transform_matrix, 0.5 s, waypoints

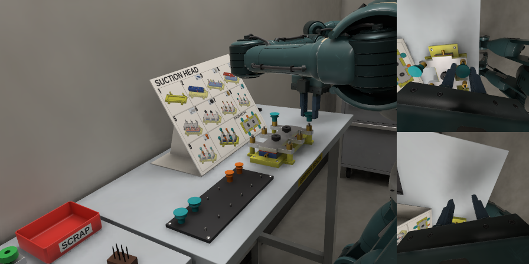R 357 -362 122, 0 1 -100, -91 -41 0, 41. L 296 -163 100, 0 1 -100, -95 31 0, 31. Base. Camera -67 893 468, 57 -75 -35, -81 -58 -8
right matrix: 0.410 -0.912 0.000 0.357 -0.912 -0.410 0.006 -0.362 -0.006 -0.002 -1.000 0.122; gripper: 0.041
left matrix: -0.306 -0.952 0.001 0.296 -0.952 0.306 0.006 -0.163 -0.006 0.001 -1.000 0.100; gripper: 0.031
base: 0.000 0.000 0.000

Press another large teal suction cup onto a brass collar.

right matrix: 0.408 -0.913 0.000 0.357 -0.913 -0.408 0.006 -0.362 -0.006 -0.002 -1.000 0.121
left matrix: -0.306 -0.952 0.001 0.295 -0.952 0.306 0.006 -0.163 -0.006 0.001 -1.000 0.095; gripper: 0.021
